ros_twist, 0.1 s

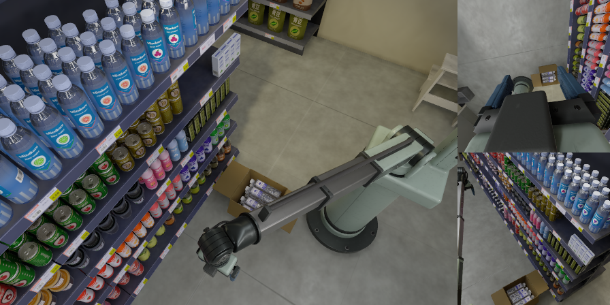R 886 -397 1119, 1 0 -100, 0 -100 0, 94. Camera 1020 -267 2028, -45 -29 -84, -53 85 -1

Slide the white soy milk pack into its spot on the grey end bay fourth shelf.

twist: {linear: {x: -0.172, y: -0.049, z: -0.004}, angular: {x: 0.00, y: -0.15, z: -0.09}}
gripper: {position: 0.094}
